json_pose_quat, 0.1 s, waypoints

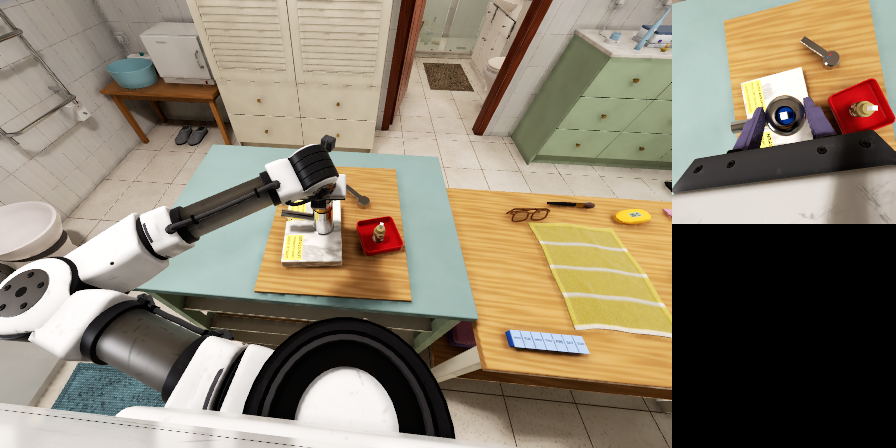R 673 81 172, 55 5 -83, 8 -100 0, 53. Camera 244 7 621, 61 6 -79, 9 -100 0
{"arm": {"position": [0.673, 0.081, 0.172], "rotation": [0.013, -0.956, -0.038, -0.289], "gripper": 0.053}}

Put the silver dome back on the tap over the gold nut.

{"arm": {"position": [0.673, 0.081, 0.168], "rotation": [0.014, -0.956, -0.041, -0.290], "gripper": 0.043}}
